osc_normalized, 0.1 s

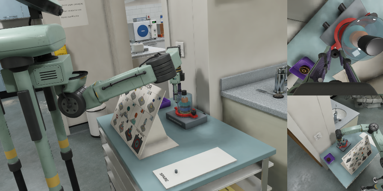R 712 243 112, -1 0 -100, -44 -90 0, 23. Base. Camera 370 -918 547, 13 94 -32, 98 -18 -12

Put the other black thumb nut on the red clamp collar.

[-0.002, 0.000, -0.008, 0.000, 0.000, 0.000, 0.74, 0.000, 0.000, 0.000]
